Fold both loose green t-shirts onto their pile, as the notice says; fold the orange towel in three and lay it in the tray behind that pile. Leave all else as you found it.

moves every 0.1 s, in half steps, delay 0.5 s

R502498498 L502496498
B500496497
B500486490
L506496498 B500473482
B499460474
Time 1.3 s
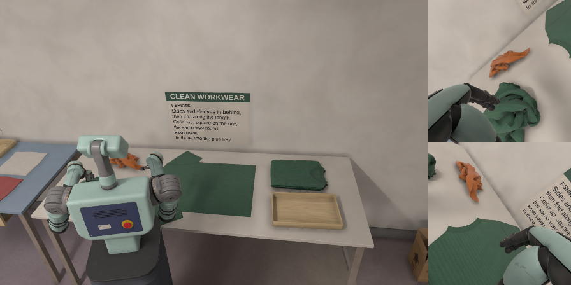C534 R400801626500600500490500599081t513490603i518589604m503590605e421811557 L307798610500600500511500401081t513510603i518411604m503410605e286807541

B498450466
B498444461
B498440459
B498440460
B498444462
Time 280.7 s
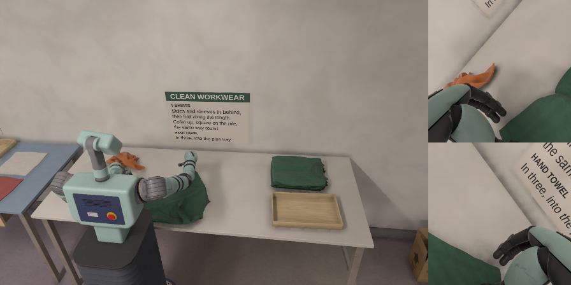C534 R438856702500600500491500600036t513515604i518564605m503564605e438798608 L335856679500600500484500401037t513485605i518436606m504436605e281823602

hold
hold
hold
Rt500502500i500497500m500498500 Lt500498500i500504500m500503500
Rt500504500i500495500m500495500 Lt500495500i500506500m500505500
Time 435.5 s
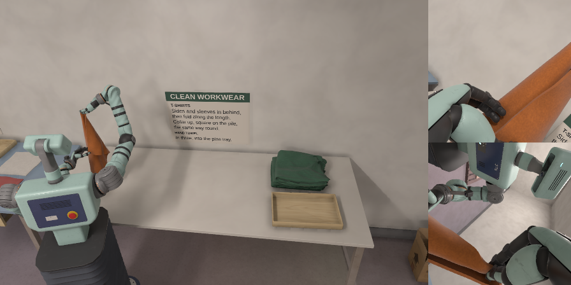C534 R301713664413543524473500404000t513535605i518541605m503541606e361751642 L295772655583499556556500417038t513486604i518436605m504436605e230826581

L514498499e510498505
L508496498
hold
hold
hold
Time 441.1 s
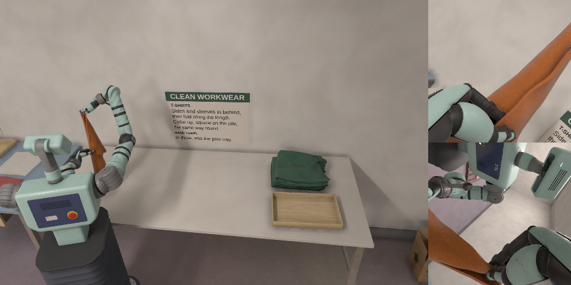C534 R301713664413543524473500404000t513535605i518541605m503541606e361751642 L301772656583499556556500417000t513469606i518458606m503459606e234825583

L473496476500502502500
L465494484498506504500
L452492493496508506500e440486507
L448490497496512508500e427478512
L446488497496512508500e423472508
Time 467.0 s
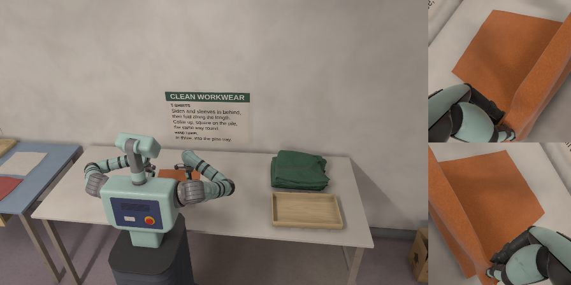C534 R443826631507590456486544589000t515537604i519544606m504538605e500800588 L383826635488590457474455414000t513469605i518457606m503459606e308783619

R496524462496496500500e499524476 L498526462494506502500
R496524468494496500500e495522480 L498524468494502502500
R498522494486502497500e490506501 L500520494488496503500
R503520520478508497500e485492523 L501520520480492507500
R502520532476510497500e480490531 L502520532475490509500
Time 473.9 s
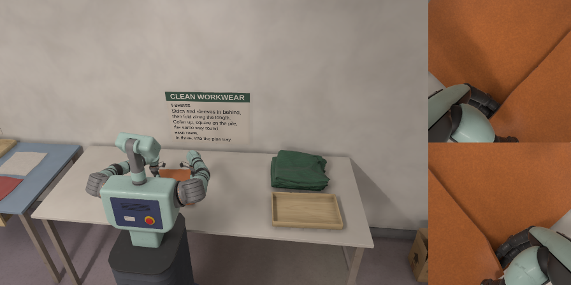C534 R444853655498560420502580560026t512520604i518559605m503559605e466791607 L385853659492560420494420440026t513480605i518441605m503441605e339791625

R501488516516500499500 L501488516516500497500
R501484518520500499500 L501484518520500499500
R503480520524502499500 L501480522524498497500
R503480522526502499500 L501480524524498497500
R503480522526502499500 L503480522524498497500e488504497
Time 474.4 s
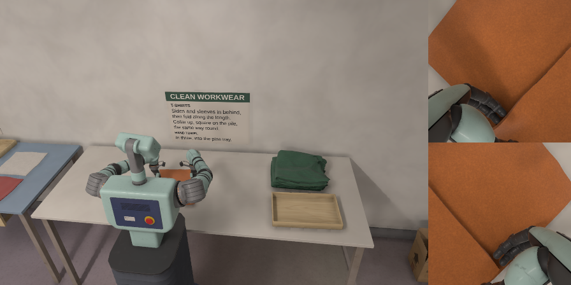C534 R445851659498569428502572569036t512516604i518564605m503564605e471792606 L385852664493570429493428431036t513485605i518436605m503436606e336790625

R503480522526502499500 L503480522526498497500
R503480522526502499500 L501482522526498497500
R502484528528502500500 L498486530528500498500
R502490534530500498500 L496490536530498498500
R502492538530500498500 L496492538530498498500
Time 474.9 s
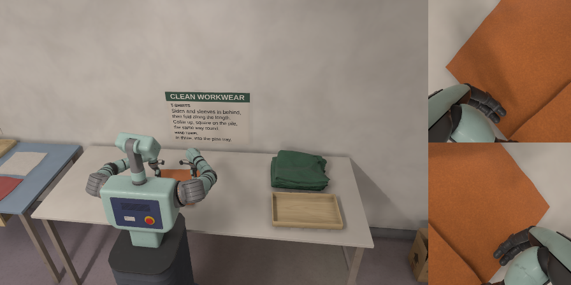C534 R445848666498583444504556583036t512515604i518564605m503564605e477794604 L385848671495583444492444418036t513485605i518436605m503436606e331789625

R500492538530502498500 L496492540530500498500
R502492538530502498500 L496492540530500498500
R502494536530502500500 L494494534528498498500
R501496520520500501500 L497494520518498497500
L500496506508500498500
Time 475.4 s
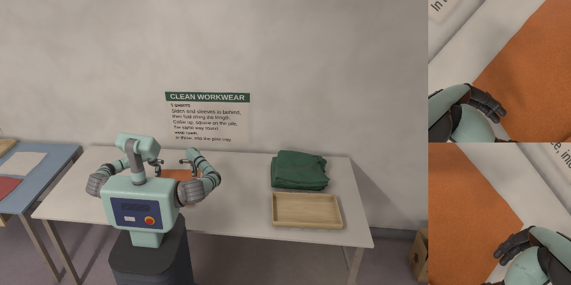C534 R446845676499595468505532595036t512515604i518564605m503564605e481795602 L385845681498595468493468406036t513485605i518436605m503436606e327789624

hold
hold
R500496498
hold
B502503504
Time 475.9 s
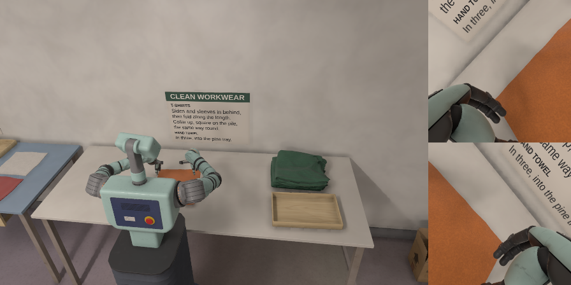C534 R446844686499599490506510599036t512515604i518564605m503564605e481796601 L384844690500599489493489401036t513485605i518436605m503436606e326791623

B507510514
B510516522
B509515520
hold
hold
hold
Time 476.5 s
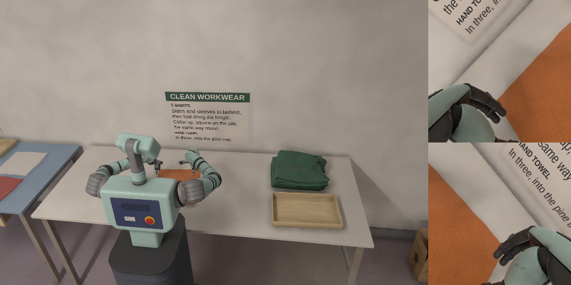C534 R443844687499600490504510599036t512515604i518564605m503564605e478795604 L381844691499600490495490401036t513485605i518436605m503436606e322791623

hold
hold
hold
hold
hold
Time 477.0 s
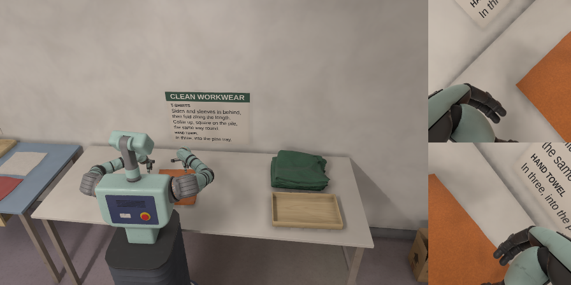C534 R433844692500599490501510599036t512515604i518564605m503564605e473796610 L371844693500599490498490401036t513485605i518436605m503436606e316791623

hold
L502494494
R508500500502500500500 L508498502502500500500
R519508515504502500500 L519508519506502500500
R531514526508504498500 L530514532508504500500
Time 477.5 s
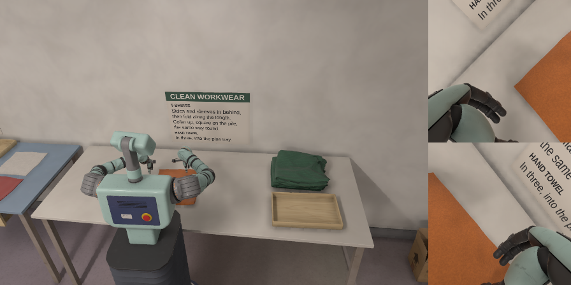C534 R432844692500599490501510599036t512515604i518564605m503564605e473795610 L370845694501599489498489401036t513485605i518436605m503436606e316791623

R535514528510504499500 L534514534508504500500
R535514526510504501500 L536512532510504501500
R535514524510504501500 L536512532512504499500
R535514526510504499500 L534514534512502499500
R535514526510504499500 L534512534512502501500
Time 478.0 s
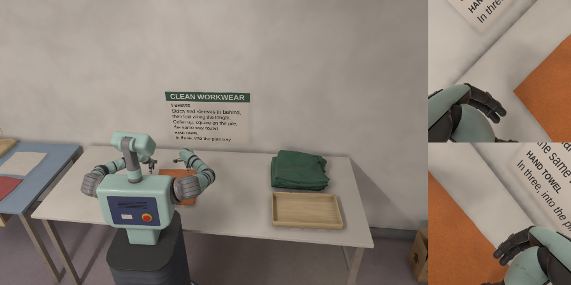C534 R436846695500600492502508600036t512515604i518564605m503564605e473795610 L374846696500600492497492400036t513485605i518436605m503436606e319791624

R529512522508504498500 L529510528510504501500
R516504509506502500500 L515504513
L504498502
hold
hold
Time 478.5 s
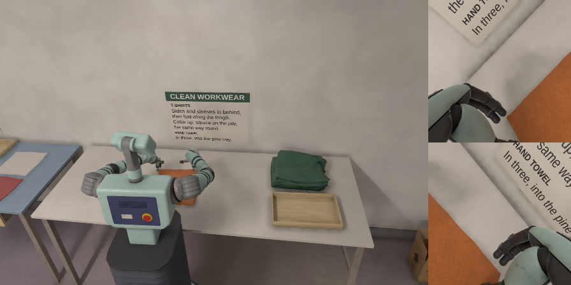C534 R445851703500600500505500600036t512515604i518564605m503564605e471794611 L383851707500600500495500400036t513485605i518436605m503436606e333791626

hold
hold
R496496500 L498496496
L496496494
hold
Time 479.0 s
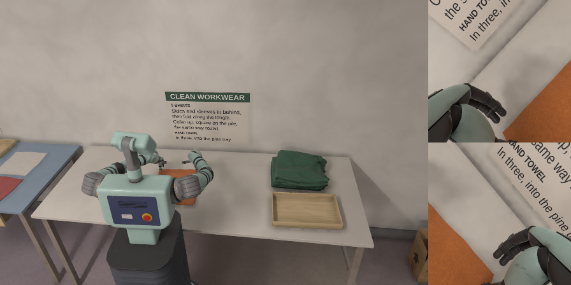C534 R448852706500600504507496600036t512515604i518564605m503564605e470794611 L386852710500600503493503400036t513485605i518436605m503436606e342790627

R498496496 L498496496
hold
hold
R500504498 L500504498
R500512500 L500512502
R500516500 L500516504
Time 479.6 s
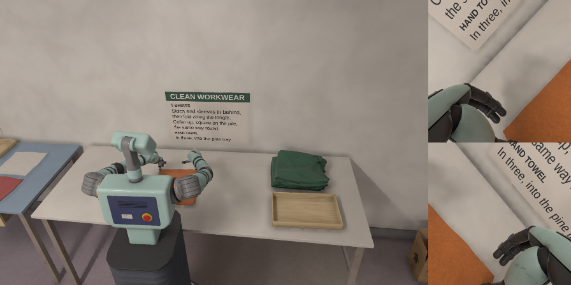C534 R448852706500600504507496600036t512515604i518564605m503564605e469794612 L386852710500600504493504400036t513485605i518436605m503436606e341790626

R500518500 L500518502
R500514498 L498514500
R498508496 L498508496
R498506494 L498504494
R500504494 L498504494
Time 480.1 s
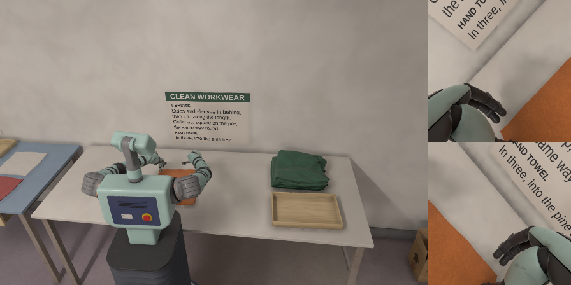C534 R448856707500600504507496600036t512515604i518564605m503564605e466793613 L386855711500600503493503400036t513485605i518436605m503436606e345790626

R500502494 L498502496
hold
hold
Rt500501500m500499500 Lt500498500i500502500m500502500
R500502496t500505500i500496500m500495500 L498500496t500494500i500505500m500506500
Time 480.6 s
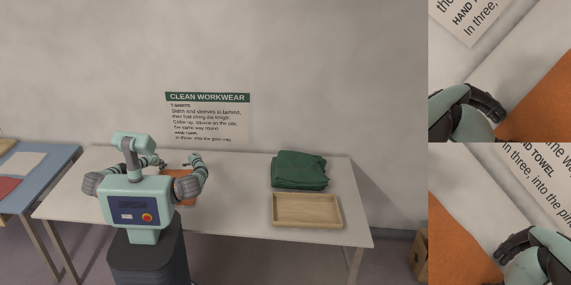C534 R448859707500600504507496600036t512516604i518564605m503564605e462793613 L386859711500600504493504400036t512484605i518436605m503436606e349791625

Li500505500
Rm500495500 Li500506500m500506500
Rt500504500i500497500m500495500 Lt500495500i500506500m500506500
Rt500504500i500497500m500495500 Lt500495500i500506500m500506500
Rt500504500i500497500m500495500 Lt500495500i500506500m500506500
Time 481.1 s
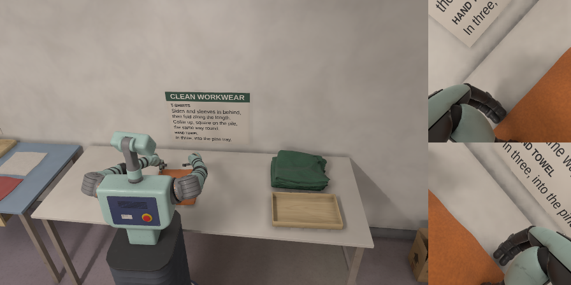C534 R448859707500600504507496600034t512517604i518563605m503562605e462792614 L386859711500600503493503400033t512484605i518438605m503438606e350790625

Rt500505500i500497501m500495500 Lt500494500i500506500m500506500
Rt501505500i500497501m500495500 Lt500494500i500506500m500506500
Rt501506500i500496500m500495500 Lt500494500i500506500m500506500
Rt501506500i500494500m500495500 Lt500493499i500506499m500506499
Rt500506500i500494500m500495500 Lt500492499i500507499m500506499
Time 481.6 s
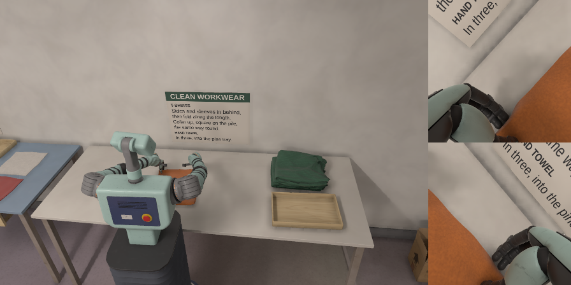C534 R448859707500600503507497600024t512519605i518558605m503554605e461792614 L386859711500600503493503400019t512479605i518447606m503448606e350790625

Rt500507500i500495500m500495500 Li500506499m500506499
Rt500507500i500494500m500495500 Lt500497500m500506500
Rt500508500i500494500m500495500 Lt501498499i500505498
Rt501509499i500494500m500494500 Lt502485495i499509497m501505497
Rt501503499i500493499 Lt504469486i498518491m501510493
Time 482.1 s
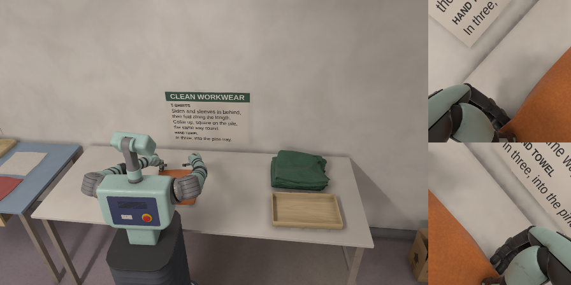C534 R447859707500600504507496600014t512523605i518552606m503547605e461792614 L386859711500600503493503400004t512473605i518455605m503456605e350790625

Ri500492498m500495499 Lt506458475i496526484m502514490
Rt502519494i499489496m501494497 Lt506458474i497526483
Rt504534485i498481490m501490493
Rt507546473i496474484m502486490
Rt507545472i497474483m501485489 Lt506459474
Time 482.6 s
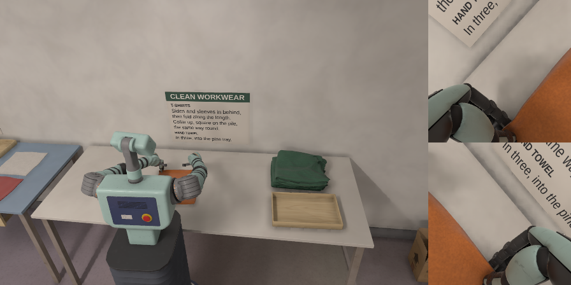C534 R447859707500600504507496600004t512527606i518546606m503542606e461792614 L386859711500600503493503400001t513472605i518458605m503459606e350790625

Li497527483
hold
Rm502484490 Lm502514491
hold
R500496494 L500494494502500500500t506459474
R501486488504500498500i497473483 L499484488504500500500
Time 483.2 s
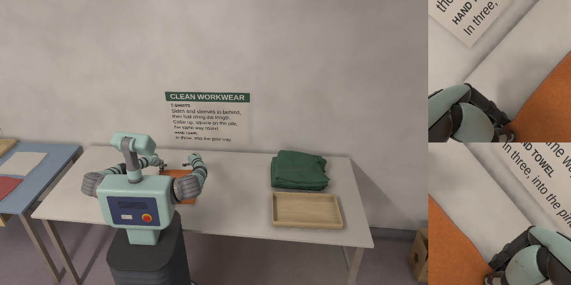C534 R447859707500600504507496600000t512529605i518543605m503542606e461792614 L386859711500600504493504400000t513470604i518459605m503461605e350790625

R499478484506500498500 L497478484506500500500
R499474482506500500500 L497474482506500498500
R499474482506500500500 L497474480506500498500e464500502
R499474484506500500500 L499474482506500498500
R501482490504500500500 L499484488
L498494496502500500500
hold
